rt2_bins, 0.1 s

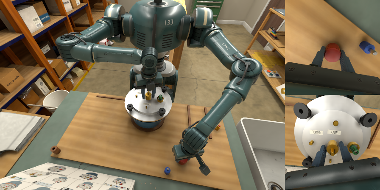R 341 4 197, 0 0 -100, -33 94 0, 37. L 553 194 35, 0 1 -100, 33 -94 -1, 40. Base. Camera 774 51 676, -67 -12 -74, -16 99 -1

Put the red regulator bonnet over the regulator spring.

0 127 128 128 129 129 104 197 128 128 128 128 128 128 173 128 128 128
